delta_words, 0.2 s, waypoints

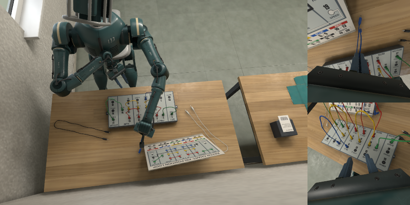R -152 1044 503, 43 77 -48, -74 0 -67, 38. L -17 1078 195, -4 100 4, -93 -5 36, 3. Base. Camera 1243, 4 94 34, 100 -4 0

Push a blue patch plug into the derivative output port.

R up 1 near 1 tipaway 0 L left 3 up 53 away 2 cw 1 open 3 B500499500
